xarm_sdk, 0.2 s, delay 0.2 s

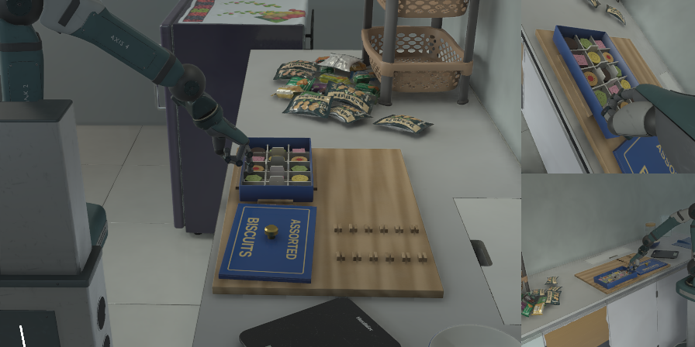R 219 -353 76, -6 14 -99, 37 -92 -16, 0, tips 33 78 95, 29 109 121, 5 41 64. Base. Camera -1228 -470 783, 90 3 -44, 2 -100 -1
arm.set_servo_cartesian([218.9, -352.8, 76.3, -171.1, 0.0, 22.0])
arm.set_gripper_position(0)
arm.move_thumb(32.9, 77.9, 94.8)
arm.move_index(28.7, 109.5, 121.3)
arm.move_middle(5.3, 40.7, 63.5)
base.move(0.0, 0.0, 0.0)

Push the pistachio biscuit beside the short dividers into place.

arm.set_servo_cartesian([218.9, -352.4, 53.1, -170.9, 0.1, 22.0])
arm.move_thumb(32.9, 77.8, 94.8)
arm.move_index(28.8, 109.3, 121.4)
arm.move_middle(5.3, 40.7, 63.4)
